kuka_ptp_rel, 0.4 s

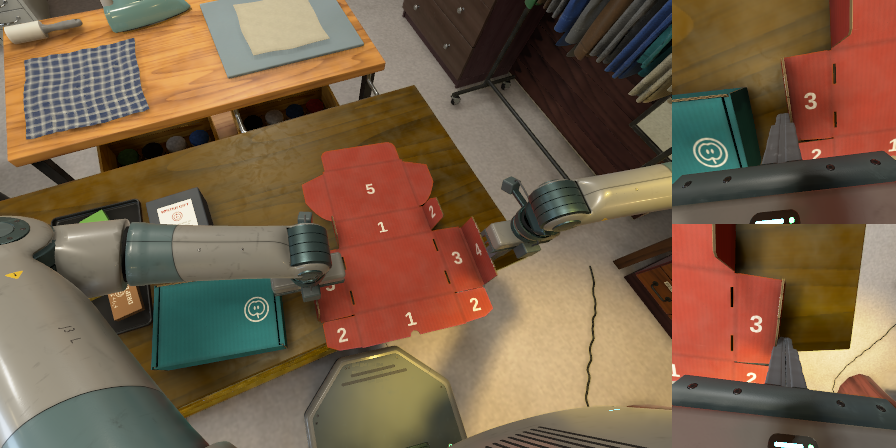R joints 63 50 -102 128 -126 77 -95, 390 -231 44, 0 -1 -100, -1 -100 1, 0. L joints 71 43 -113 128 56 -72 94, 390 194 44, 0 0 -100, 0 -100 0, 0. Torso joints 870. Base. Camera 214 212 781, 40 -14 -91, -21 -98 5

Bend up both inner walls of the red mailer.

R: PTP_REL {A1 2.54, A2 -2.12, A3 1.91, A4 -9.97, A5 6.08, A6 -2.33, A7 -8.53}
R: GRIP(5.0)
L: PTP_REL {A1 1.80, A2 -2.92, A3 2.27, A4 -10.11, A5 6.70, A6 2.32, A7 -8.32}
L: GRIP(0.1)
